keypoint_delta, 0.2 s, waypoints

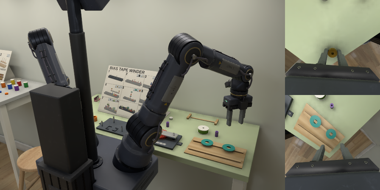R 390 510 947, 0 100 0, 96 0 28, 50. L -462 648 1300, 0 100 0, 27 0 -96, 29. Base. Camera 663, -1 37 93, 100 2 0

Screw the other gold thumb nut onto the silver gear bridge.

R500500500 L504479498494499529509499473 B500500500
